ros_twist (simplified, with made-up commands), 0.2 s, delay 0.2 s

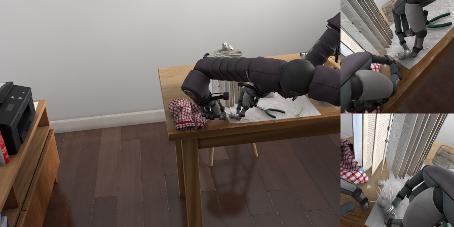R 731 78 768, 33 19 -92, 66 -75 8, 6, tips 16 27 139, 15 58 140, 7 38 65, -10 37 57, -23 35 52. L 750 194 762, -9 -10 -99, -42 91 -5, 0, tips 34 -89 106, 30 -116 140, 6 -31 67, -9 -29 61, -21 -30 57. Camera -118 1378 1524, 61 -66 -43, -76 -65 -8

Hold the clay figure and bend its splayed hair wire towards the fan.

right_twist: {linear: {x: 0.000, y: 0.004, z: -0.001}, angular: {x: 0.00, y: 0.00, z: 0.10}}
right_gripper: {position: 0.000}
right_thumb: {thumb_x: 0.000, thumb_y: 0.000, thumb_z: 0.000}
right_index: {index_x: 0.000, index_y: 0.000, index_z: 0.000}
right_middle: {middle_x: 0.000, middle_y: 0.000, middle_z: 0.000}
right_ring: {ring_x: 0.000, ring_y: 0.000, ring_z: 0.000}
right_little: {little_x: 0.000, little_y: 0.000, little_z: 0.000}
left_twist: {linear: {x: 0.020, y: -0.018, z: -0.002}, angular: {x: 0.00, y: 0.00, z: 0.00}}
left_gripper: {position: 0.000}
left_thumb: {thumb_x: 0.000, thumb_y: 0.000, thumb_z: 0.000}
left_index: {index_x: 0.000, index_y: 0.000, index_z: 0.000}
left_middle: {middle_x: 0.000, middle_y: 0.000, middle_z: 0.000}
left_ring: {ring_x: 0.000, ring_y: 0.000, ring_z: 0.000}
left_little: {little_x: 0.000, little_y: 0.000, little_z: 0.000}
